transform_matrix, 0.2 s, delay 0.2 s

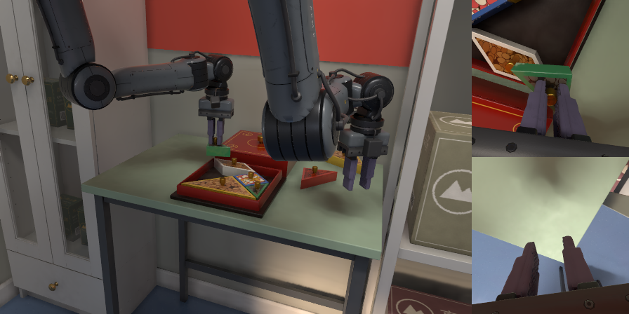R 459 -249 933, 0 0 -100, 81 -59 0, 32. L 461 190 933, 0 0 -100, -50 87 0, 14. Base. Camera -311 -529 1269, 72 60 -35, 65 -76 4
right matrix: 0.589 0.808 -0.002 0.459 0.808 -0.589 -0.003 -0.249 -0.004 0.000 -1.000 0.933; gripper: 0.032
left matrix: -0.867 -0.499 -0.003 0.461 -0.499 0.867 0.004 0.190 0.000 0.004 -1.000 0.933; gripper: 0.014
base: 0.000 0.000 0.000

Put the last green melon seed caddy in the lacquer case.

right matrix: 0.589 0.808 -0.001 0.459 0.808 -0.589 -0.002 -0.249 -0.003 0.001 -1.000 0.933
left matrix: -0.559 -0.829 -0.004 0.455 -0.829 0.559 0.006 0.103 -0.003 0.006 -1.000 0.928; gripper: 0.000
